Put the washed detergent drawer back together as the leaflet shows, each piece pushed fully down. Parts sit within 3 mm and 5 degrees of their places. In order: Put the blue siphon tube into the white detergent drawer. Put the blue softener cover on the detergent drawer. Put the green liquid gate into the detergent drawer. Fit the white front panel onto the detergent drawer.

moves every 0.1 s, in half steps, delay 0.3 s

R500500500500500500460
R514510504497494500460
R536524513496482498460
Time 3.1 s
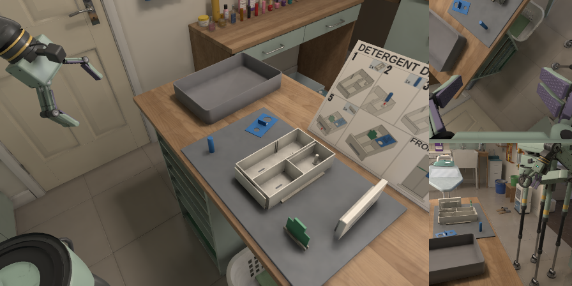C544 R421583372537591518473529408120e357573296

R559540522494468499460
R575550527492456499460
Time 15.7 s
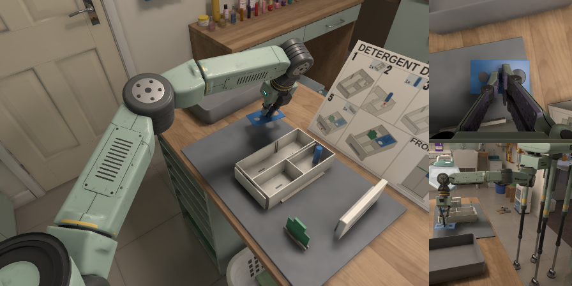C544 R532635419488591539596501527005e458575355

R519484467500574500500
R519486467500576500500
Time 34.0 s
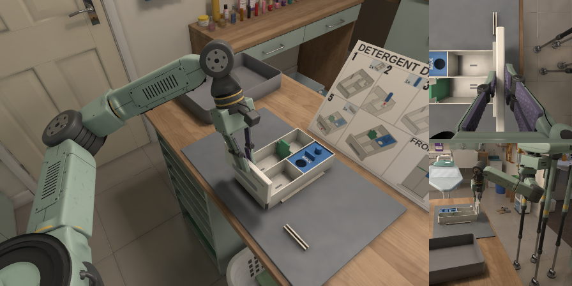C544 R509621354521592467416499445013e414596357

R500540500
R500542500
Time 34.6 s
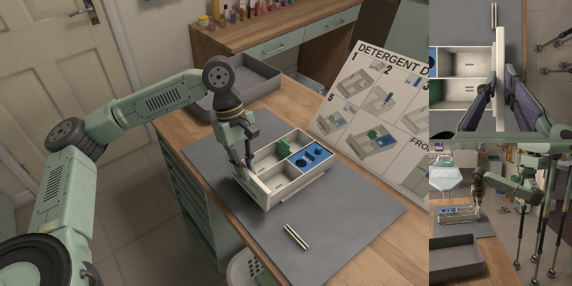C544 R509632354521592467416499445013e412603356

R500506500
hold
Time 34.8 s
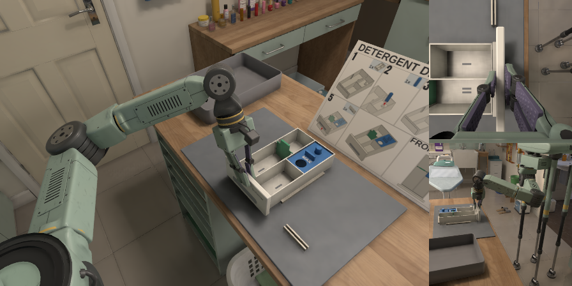C544 R509636354521592467416499445013e411605356

hold
R500506500498500501510
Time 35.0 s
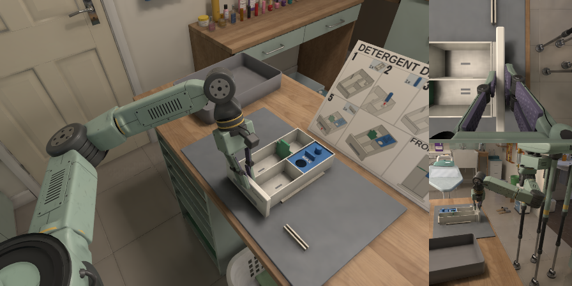C544 R509636353521592467416500445013e411605356

hold
hold
hold
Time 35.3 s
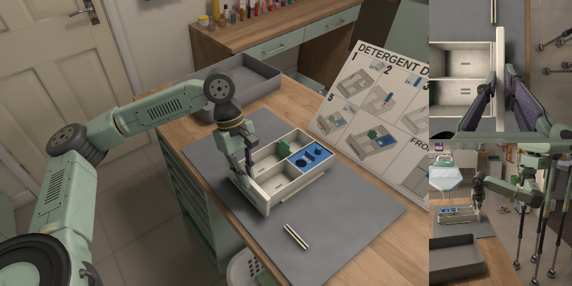C544 R509636353521592467416500445013e411605356

R500484500
R500458500
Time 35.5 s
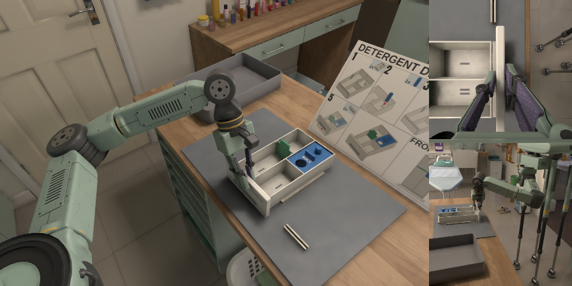C544 R509637353521592467416499445021e411605356

R499428498512500498537
R495406494532496498500
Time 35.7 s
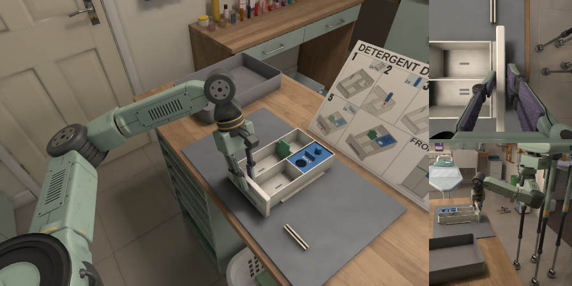C544 R509637353520592467416499445022e411605356

R487396487547494495500
R479396481553494493500
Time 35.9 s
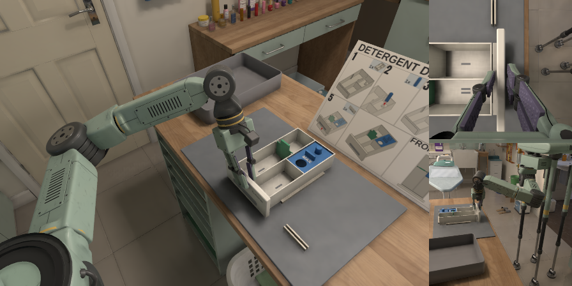C544 R509631353521592467416499445023e412600356

R479408476549494494500e473422478
R480428478536496497500e481442482
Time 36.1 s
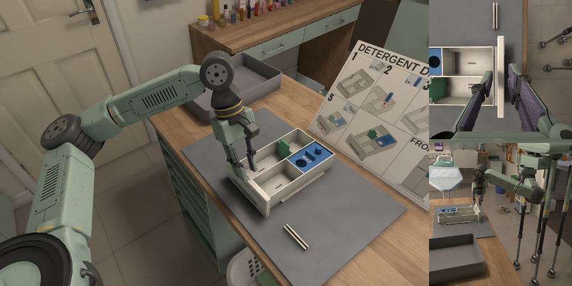C544 R508621353522596481417508444034e409591355

R488456484520498497500
R493484495507498499500
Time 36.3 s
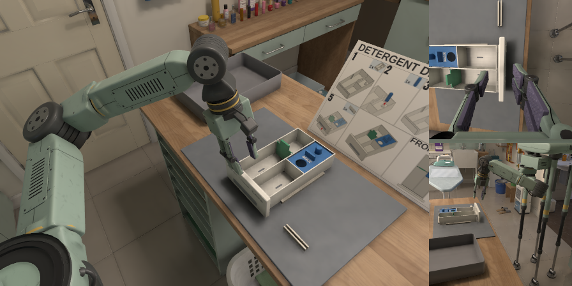C544 R506610350525597501419521445051e406582352

hold
hold
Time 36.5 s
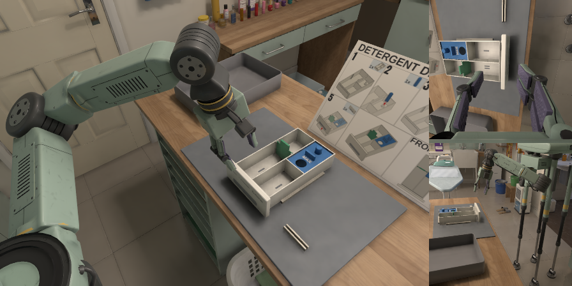C544 R504603348526596513420528447060e405578351

hold
hold
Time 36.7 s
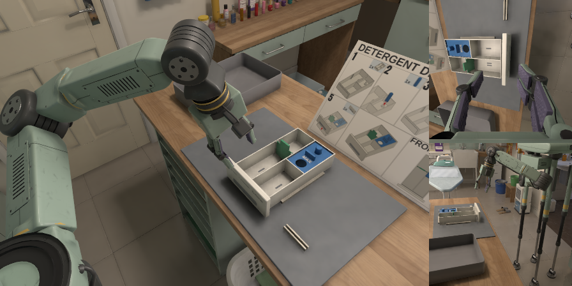C544 R503602348526595515420530447060e405577351

hold
hold
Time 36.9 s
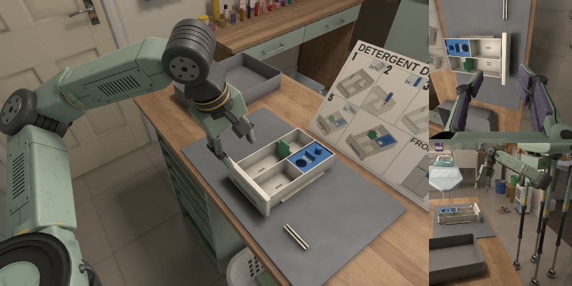C544 R504602348526596514420529447060e405577351

hold
hold
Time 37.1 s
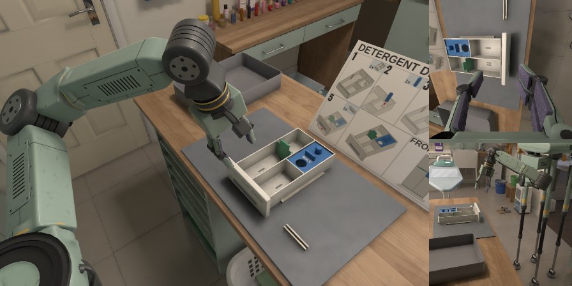C544 R504602348526596514420529447060e405577351

hold
hold
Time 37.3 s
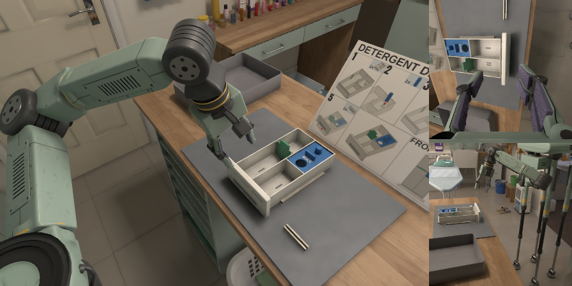C544 R504602348526596514420529447060e405577351

hold
hold
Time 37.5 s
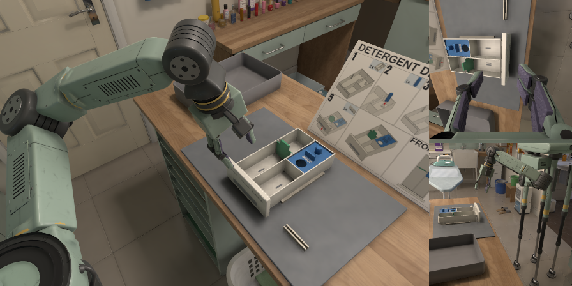C544 R504602348526596514420529447060e405577351

done
